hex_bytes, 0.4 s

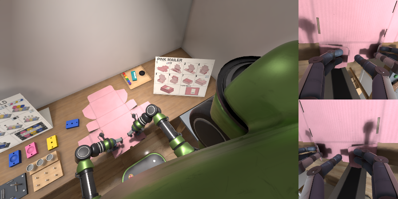R -98 860 226, -31 93 -21, 77 37 51, 28, tips 0 -24 145, 12 21 147, -12 21 146. L -198 860 159, 31 93 21, 77 -37 51, 28, tips 0 24 145, 12 -21 147, -12 -21 147. Base. Camera 914, 0 87 50, 100 0 0

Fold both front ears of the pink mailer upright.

7F48168B4800800800BDF8008008008007F38038008198097F67E48B5800800800C0E800800800800800800800800800800800800
